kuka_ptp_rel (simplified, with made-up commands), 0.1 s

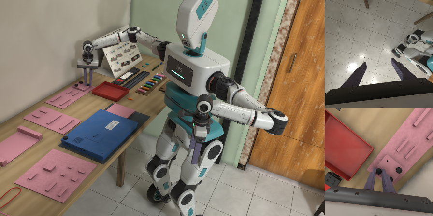R joints 66 90 -85 70 -83 72 -82, 324 -673 31, -1 1 -100, 87 -50 -1, 21. L joints 83 89 -73 133 -83 97 9, 304 355 175, 0 -1 -100, -57 -82 1, 94. Torso joints 366. Base. Camera 1185 1168 1094, -55 -66 -51, -81 58 12

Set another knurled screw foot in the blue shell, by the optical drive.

R: PTP_REL {A1 0.61, A2 0.51, A3 0.86, A4 0.64, A5 -0.55, A6 1.38, A7 0.06}
R: GRIP(9.7)
